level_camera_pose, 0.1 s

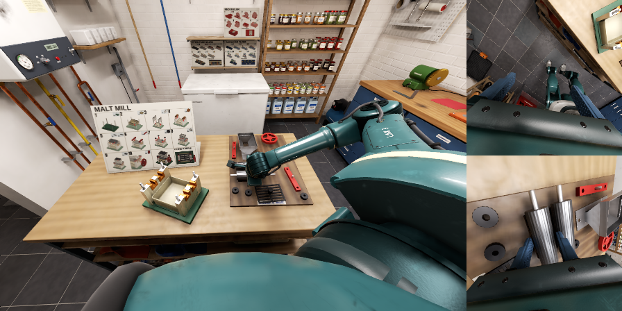R 73 516 434, -2 85 52, -3 -52 85, 47. L -372 190 2, 0 100 0, 85 0 53, 110. Base. Head -32 43. Camera 557, 0 68 73, 100 0 0
R518629358498585552497448585047 L407547250500600500585500553110 B500500500 E500500

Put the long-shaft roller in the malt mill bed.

R518629359 E501500
